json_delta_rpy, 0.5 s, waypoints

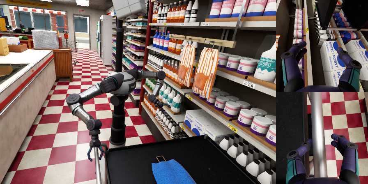R 214 -528 925, 43 -43 -80, -71 -71 0, 32, tips 0 -22 96, 8 22 96, -8 22 96. L 379 155 960, 94 -22 -26, -25 6 -97, 56, tips 0 34 95, 8 -33 96, -8 -33 97. Camera 648 -1001 1560, -40 84 -37, 88 46 8

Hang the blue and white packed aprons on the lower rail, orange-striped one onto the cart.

{"right": {"position": {"x": -7.0, "y": 9.3, "z": 29.8}, "grip": 0.38, "thumb": {"thumb_x": 0.0, "thumb_y": 0.6, "thumb_z": 0.2}, "index": {"index_x": 0.0, "index_y": -1.0, "index_z": 0.0}, "middle": {"middle_x": 0.0, "middle_y": -1.3, "middle_z": 0.0}}, "left": {"position": {"x": 0.0, "y": 0.2, "z": 0.0}, "thumb": {"thumb_x": 0.0, "thumb_y": -0.1, "thumb_z": 0.1}, "index": {"index_x": 0.0, "index_y": 0.3, "index_z": -0.2}, "middle": {"middle_x": 0.0, "middle_y": 0.2, "middle_z": -0.2}}}
